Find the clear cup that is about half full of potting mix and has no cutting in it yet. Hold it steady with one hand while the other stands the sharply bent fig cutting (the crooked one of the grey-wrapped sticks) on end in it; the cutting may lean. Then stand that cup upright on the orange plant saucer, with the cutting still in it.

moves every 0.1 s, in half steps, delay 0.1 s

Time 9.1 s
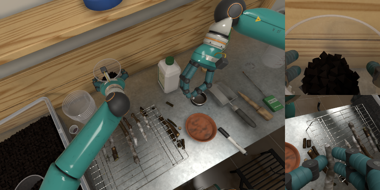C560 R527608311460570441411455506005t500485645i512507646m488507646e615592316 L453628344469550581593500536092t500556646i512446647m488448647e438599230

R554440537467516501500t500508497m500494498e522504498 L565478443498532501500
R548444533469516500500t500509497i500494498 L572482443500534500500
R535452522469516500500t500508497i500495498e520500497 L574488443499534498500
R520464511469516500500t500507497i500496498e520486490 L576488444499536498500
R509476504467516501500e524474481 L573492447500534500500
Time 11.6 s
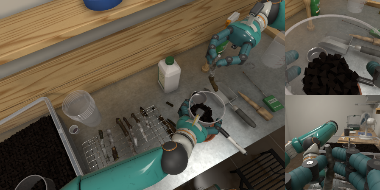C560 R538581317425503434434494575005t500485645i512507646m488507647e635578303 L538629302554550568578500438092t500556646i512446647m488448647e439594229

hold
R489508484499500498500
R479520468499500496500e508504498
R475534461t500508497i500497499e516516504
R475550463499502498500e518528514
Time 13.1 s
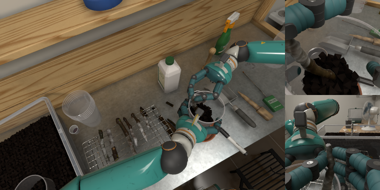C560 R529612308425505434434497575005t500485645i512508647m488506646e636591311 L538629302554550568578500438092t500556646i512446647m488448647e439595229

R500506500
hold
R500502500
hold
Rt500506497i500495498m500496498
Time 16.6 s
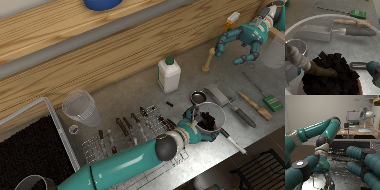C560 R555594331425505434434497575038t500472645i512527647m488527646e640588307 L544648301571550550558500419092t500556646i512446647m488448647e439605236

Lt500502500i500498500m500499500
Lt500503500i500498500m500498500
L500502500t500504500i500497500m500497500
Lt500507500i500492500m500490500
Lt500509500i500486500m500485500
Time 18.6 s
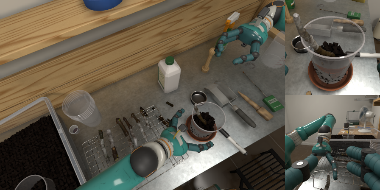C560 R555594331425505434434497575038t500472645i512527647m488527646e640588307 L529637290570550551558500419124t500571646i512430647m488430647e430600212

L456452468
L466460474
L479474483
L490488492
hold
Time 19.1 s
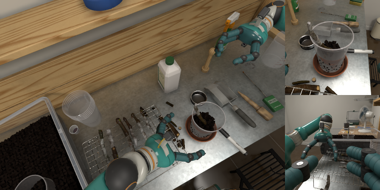C560 R555594331425505434434497575038t500472645i512527647m488527646e640588307 L518626282570550550558500419124t500571646i512430647m488430647e427602197

L501500502
hold
hold
hold
hold
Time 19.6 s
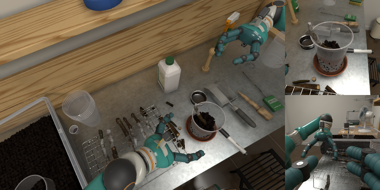C560 R555594331425505434434497575038t500472645i512527647m488527646e640588307 L518625282570550550558500419124t500571646i512430647m488430647e427602197

hold
hold
hold
hold
hold
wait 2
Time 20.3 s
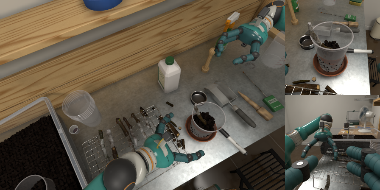C560 R555594331425505434434497575038t500472645i512527647m488527646e640588307 L518625282570550550558500419124t500571646i512430647m488430647e427602197

hold
hold
hold
hold
hold
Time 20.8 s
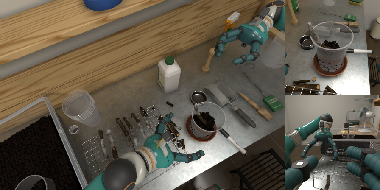C560 R555594331425505434434497575038t500472645i512527647m488527646e640588307 L518625282570550550558500419124t500571646i512430647m488430647e427602197

done
